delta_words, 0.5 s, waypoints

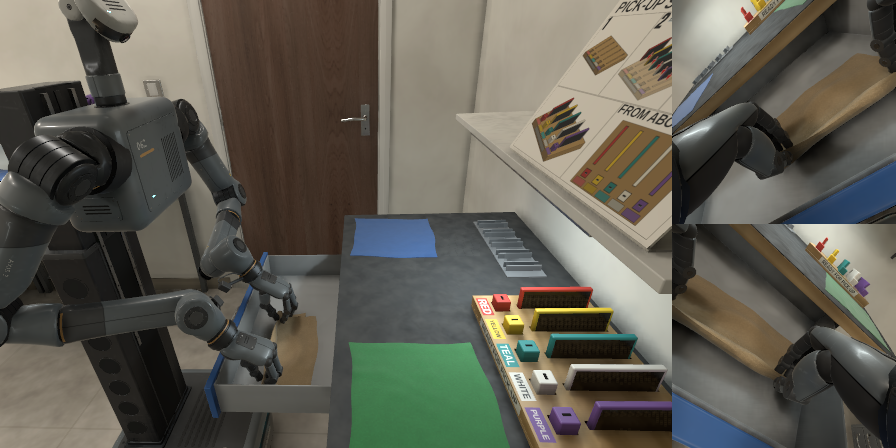R -192 665 587, 2 100 0, 100 -2 -5, 3, tips 17 36 122, 24 55 125, 6 57 125, -13 57 121. L -186 667 784, 0 100 0, -100 0 5, 3, tips 16 -40 121, 24 -58 124, 6 -62 123, -14 -61 122. Base. Camera 1379, -2 45 89, 100 5 0

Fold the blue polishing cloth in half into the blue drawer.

R left 8 tipaway 0 open 26t499488502i502514500m500513500r499512500 L left 8 up 1 tipaway 0 open 25t501516502i501488501m500494502r499492499 B500500500
